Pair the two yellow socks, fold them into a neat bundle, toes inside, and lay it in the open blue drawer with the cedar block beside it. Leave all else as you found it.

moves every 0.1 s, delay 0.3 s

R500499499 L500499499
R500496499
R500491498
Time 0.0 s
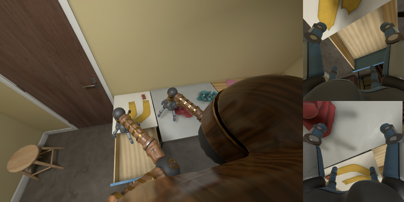C552 R541717388500600500412500452195t500390679i609500679m500609679r391500679e607649308 L447709334500600500588500548195t500610679i610500679m500390679r390500679e517632257

R499485498
R499480499
R499480499
R500485498e507491508
R500491499e507491508
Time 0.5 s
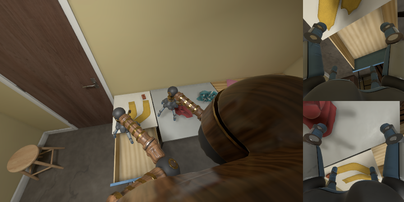C552 R541714388500600500412500452195t500390679i609500679m500609679r391500679e608648308 L447709334500600500588500548195t500610679i610500679m500390679r390500679e517632257

R500496499e503495504
hold
L499500498
hold
hold
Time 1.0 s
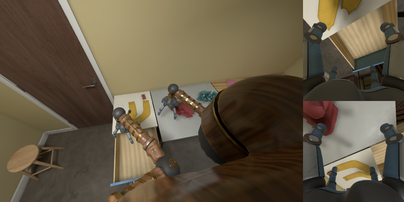C552 R541708388500600500412500452195t500390679i609500679m500609679r391500679e610645311 L447709334500600500588500548195t500610679i610500679m500390679r390500679e517632257

hold
R499498498
hold
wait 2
B500503498
B498510494
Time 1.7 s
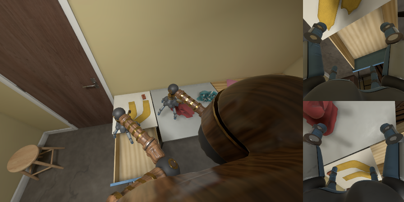C552 R541707388500600500412500452195t500390679i609500679m500609679r391500679e610645311 L447710334500600500588500548195t500610679i610500679m500390679r390500679e517632257

B497519487
B496528481
R498497496 B494537476
B493546471
B493552466
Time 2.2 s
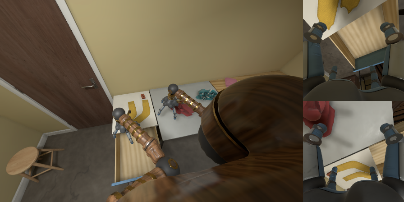C552 R540708387500600499412500452195t500390679i609500679m500609679r391500679e610645312 L446710333500600499588501548195t500610679i610500679m500390679r390500679e516632257

B493557463
B492561460
B492564458
B492565457
B491565457
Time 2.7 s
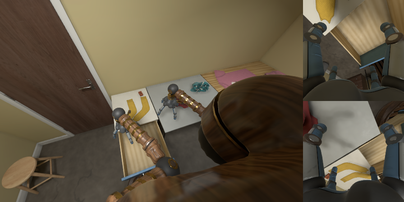C552 R540707388500600500412500452195t500390679i609500679m500609679r391500679e611645315 L446710334500600500588500548195t500610679i610500679m500390679r390500679e518632259

B491564457
B492561459
B493557462
B493552466
B493546470
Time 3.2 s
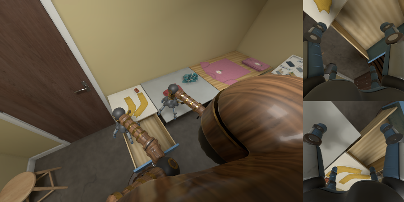C552 R541707388500600500412500452195t500390679i609500679m500609679r391500679e612645316 L447710334500600500588500548195t500610679i610500679m500390679r390500679e519632260

B494538475
B496529481
B497520487
B498511492
B500504496
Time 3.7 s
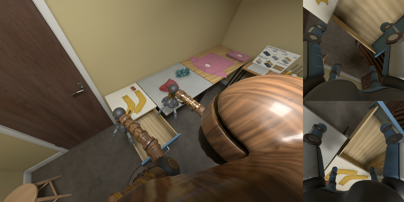C552 R541707388500600500412500452195t500390679i609500679m500609679r391500679e612645314 L448710335500600500588500548195t500610679i610500679m500390679r390500679e519632259

B502504494
B503510487
B505517479
B508524472
B510530465
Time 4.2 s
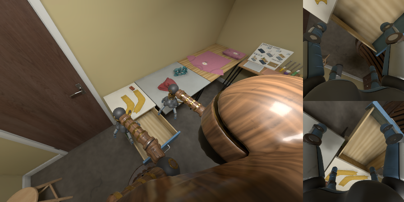C552 R540708388500600500412500452195t500390679i609500679m500609679r391500679e610645311 L447710334500600500588500548195t500610679i610500679m500390679r390500679e516632257

B512534459
B514538453
B516543446
B518547440
B520550436
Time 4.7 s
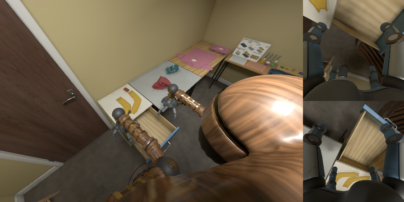C552 R540707388500600500412500452195t500390679i609500679m500609679r391500679e611645314 L446710334500600500588500548195t500610679i610500679m500390679r390500679e518632258

B521554432
B522557428
B523559425
B524561423
B525563421
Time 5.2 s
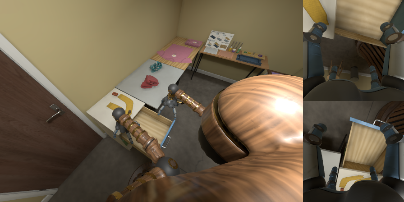C552 R540707388500600500412500452195t500390679i609500679m500609679r391500679e611645315 L446710334500600500588500548195t500610679i610500679m500390679r390500679e518632258

B525563419
B525563419
B526564419
B526563420
B524562422
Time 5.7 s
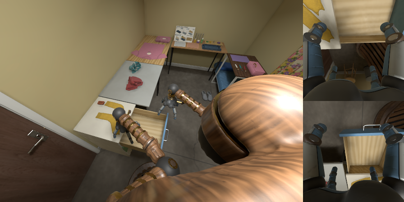C552 R541707388500600500412500452195t500390679i609500679m500609679r391500679e611645316 L447710334500600500588500548195t500610679i610500679m500390679r390500679e519632259

B523560425
B523558427
B522555430
B520551434
B518548439
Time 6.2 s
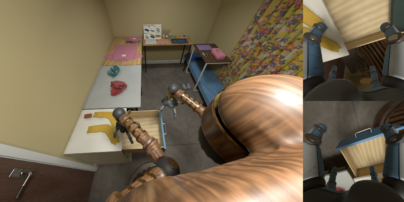C552 R541707388500600500412500452195t500390679i609500679m500609679r391500679e611645312 L447710334500600500588500548195t500610679i610500679m500390679r390500679e517632257

B516544445
B514539451
B513534456
B511530462
B508525470
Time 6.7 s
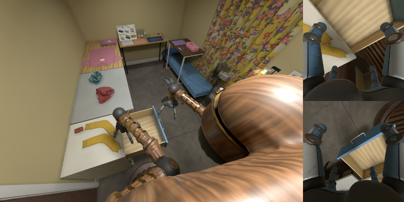C552 R541707388500600500412500452195t500390679i609500679m500609679r391500679e612645314 L447710334500600500588500548195t500610679i610500679m500390679r390500679e519632258

B506519477
B504513484
B502507491
hold
hold
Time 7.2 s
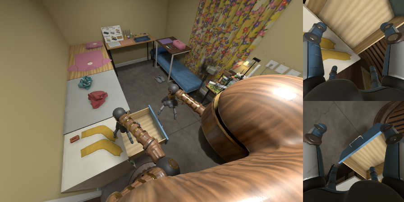C552 R541707388500600500412500452195t500390679i609500679m500609679r391500679e612645312 L447710334500600500588500548195t500610679i610500679m500390679r390500679e518632257

hold
hold
hold
hold
hold
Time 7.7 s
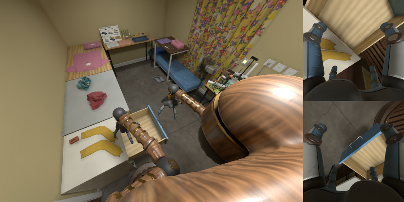C552 R541708388500600500412500452195t500390679i609500679m500609679r391500679e610645311 L447710334500600500588500548195t500610679i610500679m500390679r390500679e516632257

hold
hold
R500501499 L500501499
R499507499e500508501 L499508498e499508501
R499515498e500517501 L499516498e499517501
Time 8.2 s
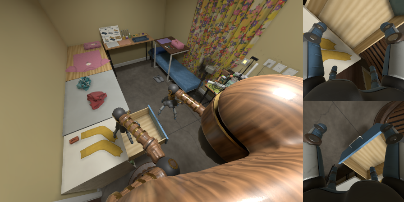C552 R541707388500600500412500452195t500390679i609500679m500609679r391500679e611645311 L447710334500600500588500548195t500610679i610500679m500390679r390500679e517632257

R499520498e500521501 L500520499e500521501
R500520499e500520501 L500520499e500520501
R500517499e500519501 L500517499e500519502
R500509498e500513501 L500510499e500512502
hold
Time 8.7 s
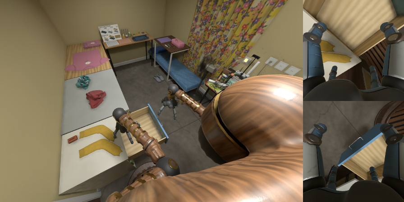C552 R541708388500600500412500452195t500390679i609500679m500609679r391500679e611645311 L447710334500600500588500548195t500610679i610500679m500390679r390500679e516632257

L499499498
hold
hold
hold
Li502500499r498500499
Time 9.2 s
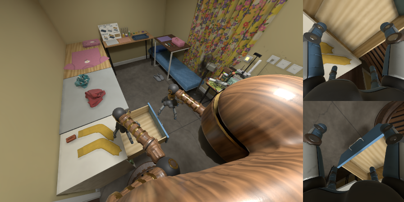C552 R541707388500600500412500452195t500390679i609500679m500609679r391500679e611645311 L447709334500600500588500548195t500610679i610500679m500390679r390500679e517632257

Li512500495r488500495
Li521500490r479500490
Li525500486r475500486
Li521500487r479500487
Li515500490r485500489
Li510500492r490500492
Li506500495r493500495
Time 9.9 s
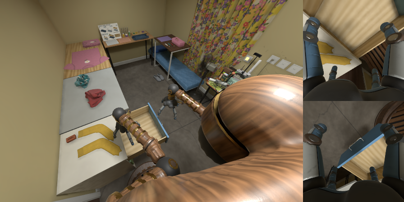C552 R541707388500600500412500452195t500390679i609500679m500609679r391500679e611645311 L447710334500600500588500548195t500610679i624500673m500390679r376500673e517632257

hold
Ri503500499r497500499 Li505500496
Ri512500495r488500495
Ri521500490r479500490 Li502500498
Ri528500484r472500484
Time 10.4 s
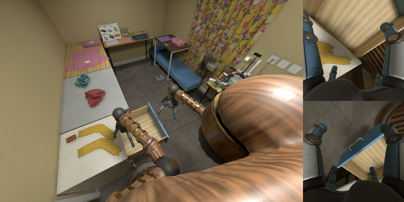C552 R541707388500600500412500452195t500390679i609500679m500609679r391500679e611645311 L447710334500600500588500548195t500610679i643500661m500390679r354500658e517632257

hold
Ri515500489r485500489
Ri509500492r491500492
Ri506500495r494500495
hold
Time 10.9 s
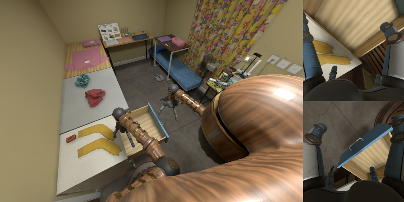C552 R541707388500600500412500452195t500390679i637500665m500609679r363500665e611645311 L447710334500600500588500548195t500610679i646500658m500390679r354500657e517632257

Le496506498
Le489517491
Le484524487
Le481525487
Le480524488
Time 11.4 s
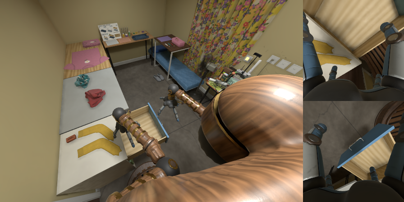C552 R541707388500600500412500452195t500390679i646500657m500609679r354500657e611645311 L447709334500600500588500548195t500610679i646500658m500390679r354500657e516633256

Le479522489
Le478521489
Le477521490
Le476520491
Le476518492
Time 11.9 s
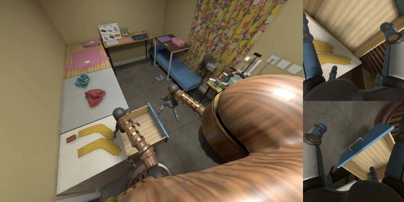C552 R541707388500600500412500452195t500390679i646500657m500609679r354500657e611645311 L447709334499600500588501548195t500610679i646500658m500390679r354500657e506647248

Le476517493
Le475516493
Le475514494
Le475513495
Le475512496
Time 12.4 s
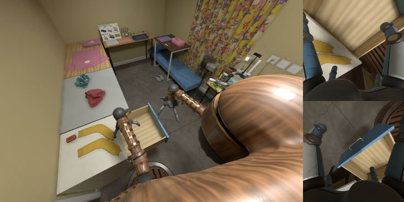C552 R541707388500600500412500452195t500390679i646500657m500609679r354500657e611645311 L447709334499600500588501548195t500610679i646500658m500390679r354500657e493658242

Le476511496
Le479509497
hold
R500499499
hold
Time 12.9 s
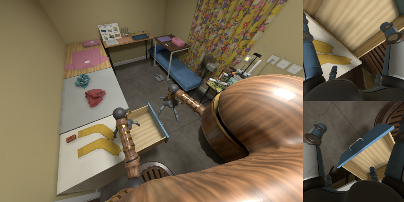C552 R541707388500600500412500452195t500390679i646500657m500609679r354500657e611645311 L447710334499600500588501548195t500610679i646500658m500390679r354500657e479665238

hold
hold
R491499496500499500500t500501500m500499500 L492500499500504500500t500499500m500501500
R482500492t500507500m500494500 L484500499500508500500t500493500m500507500
R470501487500498500500t500512500m500488500 L473500499500513500500t500488500m500512500
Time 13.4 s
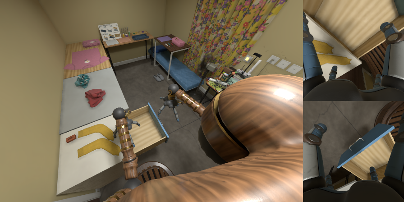C552 R541707388500600500412500452195t500390679i646500657m500609679r354500657e611645311 L447710334500600500588500548195t500610679i646500658m500390679r354500657e476667238

R459501483500496500500t500511500m500489500 L463500500500518500500t500489500m500512500
R453502481500495500500t500509500m500489500 L456501501500522499500t500491500m500511500
R451503480500496500500t500506500m500489500 L453501501501524499500t500494500m500511500
R450502479500496500500t500505500m500489500 L452500501501524500500t500495500m500511500
R451502479501495500500t500505500m500489500 L452500500501524501500t500495500m500511500
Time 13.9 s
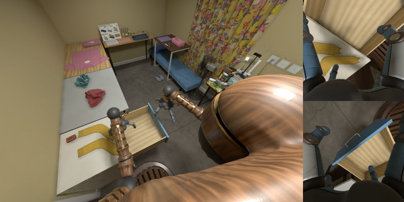C552 R528708383500600500414499449178t500401679i646500657m500598679r354500657e605648314 L435710334500600499596501529178t500599679i646500658m500402679r354500657e469668240

R450502478501495500500t500507500m500489500 L452500501501524500500t500493500m500511500
R450501479500496500500t500508500m500489500e466511511 L452500501500524500500t500492500m500511500
R450501479500496501500t500508500m500489500 L452500501501524501500t500492500m500511500
R450501479500495501500t500508500m500489500 L452501501501525501500t500492500m500512500
R450501479500495501500t500508500m500489500 L452501501501525501500t500492500m500512500
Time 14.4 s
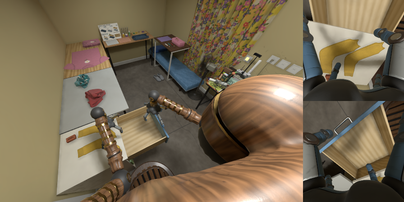C552 R501710372501600500419501441152t500411679i646500657m500583679r354500657e591653321 L409710336501600499598499482152t500589679i646500658m500417679r354500657e458668248

R451501480500496500500t500508500m500488500 L452500501501525501500t500492500m500512500
R450500479500496500500t500508500m500488500 L452500501501525501500t500492500m500512500e480490523
R450500479501495501500t500508500m500488500 L452500501500525501500t500492500m500512500
R450500479501495501500t500510500m500487500 L453501501500525501500t500490500m500512500
R450500479501496501500t500511500m500487500 L454502501501525501500t500489500m500513500
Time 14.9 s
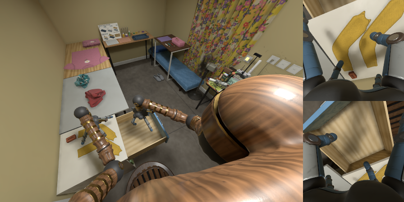C552 R473711361501600499424500435123t500424679i646500657m500566679r354500657e570656328 L382711337500600500578499437122t500576679i646500658m500435679r354500657e448665259

R450501479500496502500t500512500m500487500 L456503501501523501500t500488500m500513500
R451501480500495502500t500512500m500487500 L458505501501520501500t500488500m500513500
R451503480501495501500t500513500m500487500 L458509501501514501500t500487500m500513500
R451506480501496501500t500513499m500492499 L457512502501508501500t500487500m500507500
R452509481t500513499m500493499 L461514501501505501500t500487500m500506500
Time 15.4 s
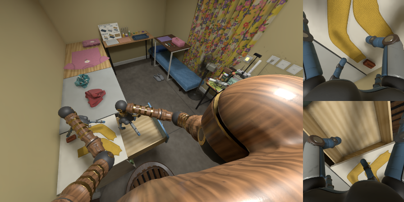C552 R445711349501600499430500429089t500439679i646500657m500548679r354500657e547655334 L356712337500600499540499408089t500561679i646500658m500453679r354500657e434659269

R453512481500499502500t500513500 L467514501501504501500t500487500m500504500
R457514483500499502500t500511500m500497500e459488500 L476511501500502501500m500502499
R462514485t500502499m500495498 L486506501500501501500t500493497i498500502m500513495r503500502
R472510490500499502500t500509495i495500504m500481492r505500504 L495502501t500497500i500500499m500501500r501500500
R483506493t500501500i501500500m500499500r500499500 Lt500495498i499500500m500505498
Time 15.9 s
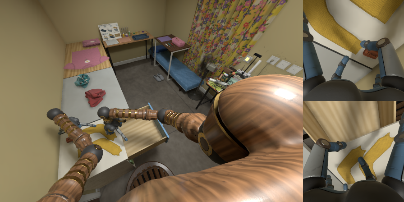C552 R418716338501600500434501425056t500459679i646500657m500535679r354500657e522650336 L334720338501600500523500403056t500541679i646500658m500465679r354500657e418652276

R493502498t500509497i497500503m500491496r503500503 Lt500489496i496500503m500512494r503500503
Rt500515494i494500505m500484491r507500505 Lt500499500i502500499m500497501r498500499
Rt500499502i501500499m500507503r499500499 Lt500502502
Rt500498502i500500499m500503502r499500499
R501499500t500490506i506500495m500517508r494500495
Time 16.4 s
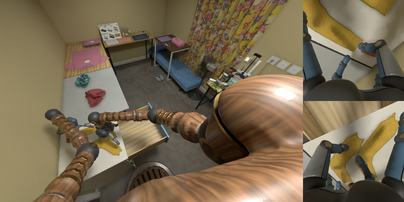C552 R404722332501600499436500424038t500468677i645500659m500526676r355500659e508646334 L329722338500600500522500402037t500531677i644500659m500474676r356500658e415650277

Rt500496502
R502499500i502500498 L502498499
R503499501 L503497499
hold
hold
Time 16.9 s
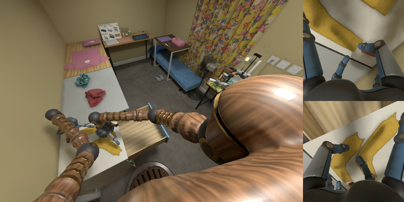C552 R404722333500600499435500424042t500468679i646500657m500530678r355500658e509646334 L329722338500600500522500402045t500533679i646500657m500468678r354500657e415650277

hold
R501507500 L501507500
R502515500 L502515500e498497503
R503521500 L503521500
R502523501 L502522501
